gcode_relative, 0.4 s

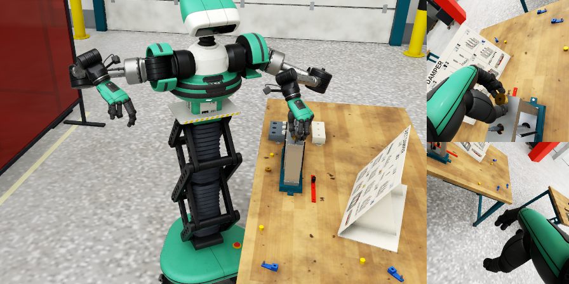R 311 -429 351, -2 -1 -100, 82 57 -2, 68, tips 15 5 124, 24 88 125, 6 88 125, -9 40 66, -21 39 59. L 456 180 235, 0 -1 -100, -99 -14 0, 18, tips 15 -28 125, 24 -62 126, 6 -62 125, -10 -43 56, -22 -42 51. Base. Camera 1678 -653 1012, -81 33 -49, 38 93 0

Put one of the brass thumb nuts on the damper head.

T1 G91 G1 X0.0 Y0.0 Z0.0 A0.0 B0.0 C0.0 S67.7
T2 G91 G1 X0.3 Y0.7 Z-7.0 A0.0 B0.0 C0.0 S3.1
